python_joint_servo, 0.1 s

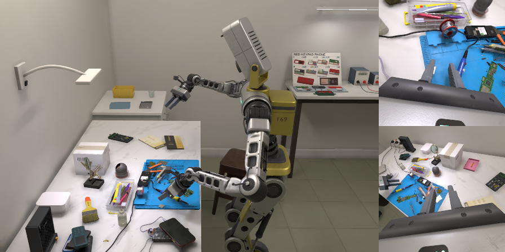R joints 29 64 -19 118 -99 57 -8, 491 -230 297, 61 55 -57, 67 -74 0, 30. L joints 1 55 -31 114 24 -41 -150, 444 252 49, 68 -22 -70, -31 -95 0, 33. Torso joints 434. Base. Camera 188 1609 991, 9 -91 -40, -99 -10 0
right.servo_j([0.510, 1.112, -0.329, 2.053, -1.723, 0.988, -0.132])
right.gripper.move(0.030)
left.servo_j([0.014, 0.955, -0.535, 1.992, 0.425, -0.710, -2.616])
left.gripper.move(0.033)
torso.move(0.434)
base.move(0.000, 0.000, 0.000)

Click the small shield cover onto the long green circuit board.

left.servo_j([0.013, 1.014, -0.546, 1.979, 0.494, -0.651, -2.645])
